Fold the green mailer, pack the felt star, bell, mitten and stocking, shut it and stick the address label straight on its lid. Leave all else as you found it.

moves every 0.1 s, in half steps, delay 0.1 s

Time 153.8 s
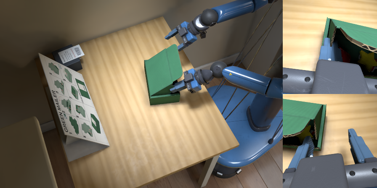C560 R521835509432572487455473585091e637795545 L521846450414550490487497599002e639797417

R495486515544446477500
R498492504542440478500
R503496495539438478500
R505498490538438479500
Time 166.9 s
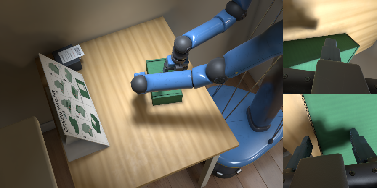C560 R525855475487599498402487488076e597798524 L489851467503582557483445581000e563779430

R503508500 L507470502
R501496501 L504484502
R501482501 L500494500
R500460500
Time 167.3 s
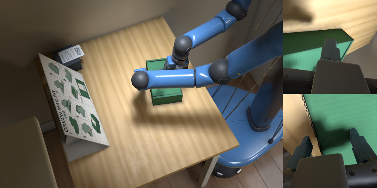C560 R526854476488599499402488487076e597798524 L490846467503582556482445582000e566781430

R501448499
R503464500
hold
hold
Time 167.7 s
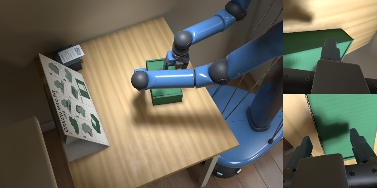C560 R526846476488599499402488487076e596798524 L490846467503582557482445581000e566781430

hold
hold
L500500500
R496500504496506498460
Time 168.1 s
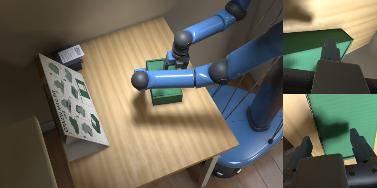C560 R526846476488599499401488487076e596798524 L490847467503582557482445581000e566781430

R488500511487516498500
R478502520479526497500
R470502529470534497500
R464502535463542495500
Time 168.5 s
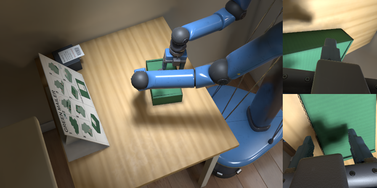C560 R522847479489599488401490504055e597798527 L490846467503582557482445581000e566781430

R460502536461546495500
R458500537459546493500
R458500537459548493500
R457500539461548495500
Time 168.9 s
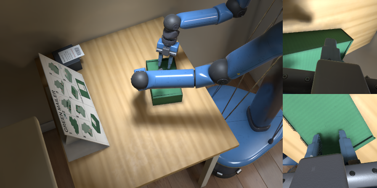C560 R512847488484590460410503544036e598799532 L490846467503582557482445581000e566781430

R457500541461548495500
R455500543459548493500
R454500544459548493500
R452498545459548493500
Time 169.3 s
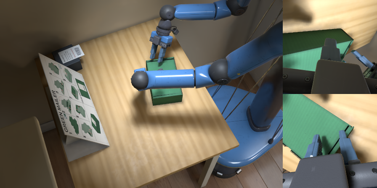C560 R501847498470576442433526569036e599799534 L490846467503582557482445581000e566781430

R455500546461548495500
R456500544461548495500
R456500544459546493500
R453500547459548496500
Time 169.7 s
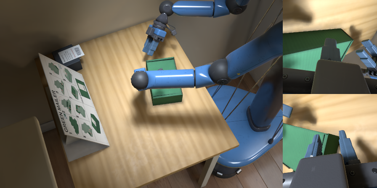C560 R491847508450558435462552576036e599799536 L490846467503582557482445581000e566781430

R452502548461548495500
R453504550459548493500
R453504550459548493500
R453504550459548493500
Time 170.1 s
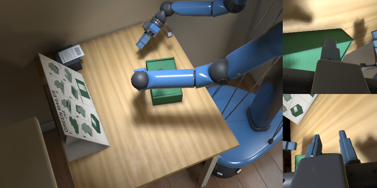C560 R481848519429541442492576564036e596798538 L490847467503582557482445581000e566781430

R453504550461548495500
R455506551461548495500
R453506553459548493500
R456506550462546494500
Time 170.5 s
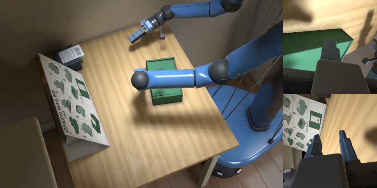C560 R471849529414530458513591540036e592798539 L490846467503582557482445581000e566781430

R462504545465542494500
R470506538472536496500
R477504528479526497500
R486502518487516498500
